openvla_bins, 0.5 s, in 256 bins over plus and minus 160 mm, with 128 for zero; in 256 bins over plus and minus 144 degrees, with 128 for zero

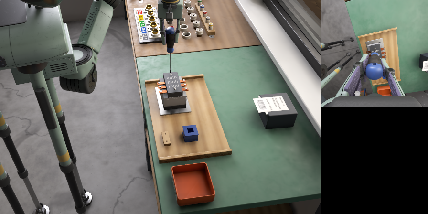R 36 -255 1329, 1 72 69, 100 4 -6, 31. Base. Camera 1012, -1 -72 -69

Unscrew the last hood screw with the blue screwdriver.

129 126 130 129 169 167 46 128 128 128
